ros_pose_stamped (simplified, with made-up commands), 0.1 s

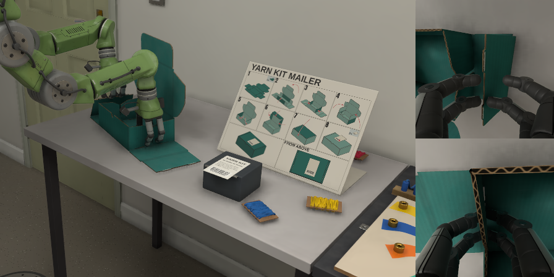R 531 -91 19, 10 0 -100, 3 100 1, 0, tips 18 -6 145, 18 7 146, -18 7 143, -18 -7 143. L 541 200 66, 0 -33 -94, 2 94 -33, 30, tips 18 33 132, 18 -13 130, -18 -12 131, -18 11 130. Base. Camera -149 -1330 642, 54 74 -40, 82 -57 5
right_pose: {position: {x: 0.5314, y: -0.0909, z: 0.0189}, orientation: {x: 0.015, y: 0.999, z: 0.003, w: 0.048}}
right_gripper: {position: 0.0000}
right_thumb: {thumb_x: 0.0181, thumb_y: -0.0058, thumb_z: 0.1449}
right_index: {index_x: 0.0184, index_y: 0.0075, index_z: 0.1459}
right_middle: {middle_x: -0.0184, middle_y: 0.0070, middle_z: 0.1435}
right_ring: {ring_x: -0.0184, ring_y: -0.0065, ring_z: 0.1430}
left_pose: {position: {x: 0.5414, y: 0.2000, z: 0.0664}, orientation: {x: 0.010, y: 0.986, z: -0.167, w: 0.000}}
left_gripper: {position: 0.0298}
left_thumb: {thumb_x: 0.0180, thumb_y: 0.0328, thumb_z: 0.1322}
left_index: {index_x: 0.0184, index_y: -0.0130, index_z: 0.1304}
left_middle: {middle_x: -0.0184, middle_y: -0.0125, middle_z: 0.1307}
left_ring: {ring_x: -0.0184, ring_y: 0.0110, ring_z: 0.1297}
base: {forward: 0.0000, left: 0.0000, turn_left: 0.000}

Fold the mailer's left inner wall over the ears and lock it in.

right_pose: {position: {x: 0.5291, y: -0.0933, z: 0.0023}, orientation: {x: 0.015, y: 0.999, z: -0.001, w: 0.043}}
right_thumb: {thumb_x: 0.0180, thumb_y: 0.0056, thumb_z: 0.1393}
right_index: {index_x: 0.0184, index_y: -0.0011, index_z: 0.1444}
right_middle: {middle_x: -0.0184, middle_y: -0.0052, middle_z: 0.1391}
right_ring: {ring_x: -0.0184, ring_y: 0.0055, ring_z: 0.1387}
left_pose: {position: {x: 0.5426, y: 0.2024, z: 0.0581}, orientation: {x: 0.010, y: 0.987, z: -0.162, w: -0.001}}
left_gripper: {position: 0.0264}
left_thumb: {thumb_x: 0.0181, thumb_y: 0.0338, thumb_z: 0.1328}
left_index: {index_x: 0.0184, index_y: -0.0080, index_z: 0.1304}
left_middle: {middle_x: -0.0184, middle_y: -0.0075, middle_z: 0.1307}
left_ring: {ring_x: -0.0184, ring_y: 0.0138, ring_z: 0.1302}
base: {forward: 0.0000, left: 0.0001, turn_left: 0.000}
